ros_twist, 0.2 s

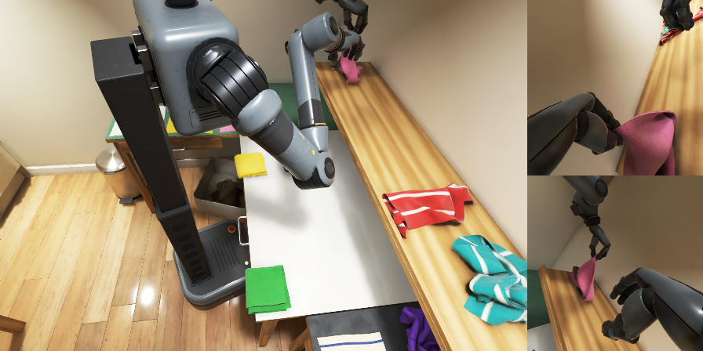R 532 -9 1334, 41 13 -90, 86 27 43, 40, tips 17 19 124, 26 75 125, 6 75 125, -15 75 121. L 738 174 1325, 28 -15 -95, -45 85 -27, 0, tips 16 -39 124, 24 -50 125, 6 -50 125, -13 -48 121. Base. Camera -72 -627 1721, 31 56 -77, 90 -43 5

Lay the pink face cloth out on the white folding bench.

right_twist: {linear: {x: 0.000, y: 0.000, z: 0.000}, angular: {x: 0.00, y: 0.00, z: 0.00}}
right_gripper: {position: 0.040}
right_thumb: {thumb_x: 0.000, thumb_y: 0.000, thumb_z: 0.000}
right_index: {index_x: 0.000, index_y: 0.000, index_z: 0.000}
right_middle: {middle_x: 0.000, middle_y: 0.000, middle_z: 0.000}
right_ring: {ring_x: 0.000, ring_y: 0.000, ring_z: 0.000}
left_twist: {linear: {x: -0.016, y: 0.011, z: 0.021}, angular: {x: -0.10, y: 0.14, z: 0.23}}
left_gripper: {position: 0.000}
left_thumb: {thumb_x: 0.000, thumb_y: 0.000, thumb_z: 0.000}
left_index: {index_x: 0.000, index_y: 0.000, index_z: 0.000}
left_middle: {middle_x: 0.000, middle_y: 0.000, middle_z: 0.000}
left_ring: {ring_x: 0.000, ring_y: 0.000, ring_z: 0.000}
cmd_vel: {linear: {x: 0.000, y: 0.000}, angular: {z: 0.00}}
